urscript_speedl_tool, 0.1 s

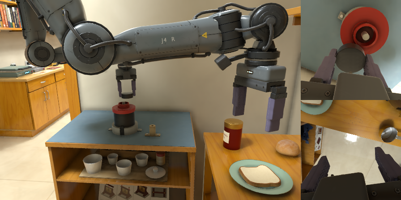R 236 191 490, 0 100 0, 33 0 -95, 94. L -119 277 1062, 2 100 -4, -98 1 -21, 56. Base. Camera 1298, -1 28 96, 100 2 0

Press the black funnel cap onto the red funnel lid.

speedl(in_tool([0.000, 0.000, 0.000, 0.00, 0.00, 0.00]), a=5) # right
rq_move(0) # right
speedl(in_tool([0.126, 0.079, 0.024, 0.00, 0.06, -0.02]), a=5) # left
rq_move(134) # left
set_base([0.000, 0.000, 0.00])
